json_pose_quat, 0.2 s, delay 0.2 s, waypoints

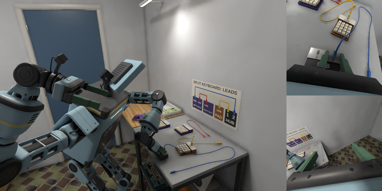R 345 -410 592, 86 29 -42, 33 -94 1, 110. L 440 64 54, 53 46 -71, 67 -74 2, 34. Base. Camera 622 -805 738, -30 90 -31, 95 30 -7
{"right": {"position": [0.345, -0.410, 0.592], "rotation": [0.085, -0.830, -0.144, -0.533], "gripper": 0.110}, "left": {"position": [0.440, 0.064, 0.054], "rotation": [0.130, -0.862, -0.335, -0.358], "gripper": 0.034}, "base": [0.000, 0.000, 0.000]}

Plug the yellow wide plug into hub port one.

{"right": {"rotation": [0.085, -0.829, -0.143, -0.533]}, "left": {"position": [0.429, 0.053, 0.078], "rotation": [0.134, -0.862, -0.332, -0.358]}}
